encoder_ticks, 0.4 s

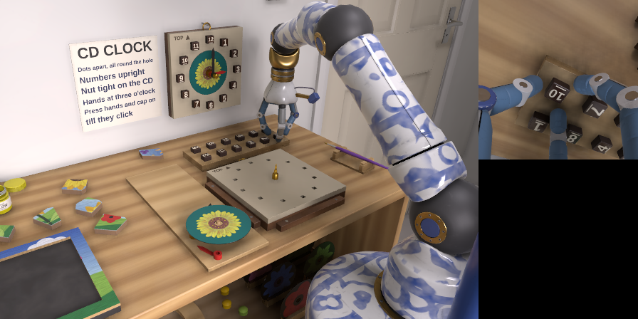R joints -1 44 -28 69 21 71 -114, 610 -142 36, 1 0 -100, 5 100 1, 36, tips 0 -26 147, 22 13 147, -22 13 147. Torso joints 379. Base. Camera -166 559 489, 71 -53 -46, -58 -81 3
2035,2553,1727,2830,2285,2861,753,36,0,-26,147,22,13,147,-22,13,147,379,0,0,2048

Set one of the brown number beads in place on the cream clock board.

2036,2557,1727,2836,2287,2853,759,36,0,-26,147,22,13,147,-23,13,147,379,0,0,2048
